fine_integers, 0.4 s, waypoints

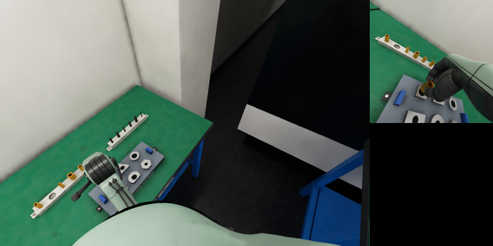R 506 174 113, 1 1 -100, 93 37 1, 20, tips 20 36 148, 31 75 150, 8 77 150, -13 51 67. Base. Camera 100 -32 819, 58 -26 -77, -41 -91 0
50612,17393,11328,-17623,-25992,-171,2045,1974,3632,14828,3072,7524,14993,826,7650,14968,-1349,5073,6747,0,0,0

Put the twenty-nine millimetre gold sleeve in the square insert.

50501,16803,11113,-17798,-25892,-48,579,2058,4961,14478,2933,6855,14811,777,7060,14757,-1346,5077,6738,26,0,3
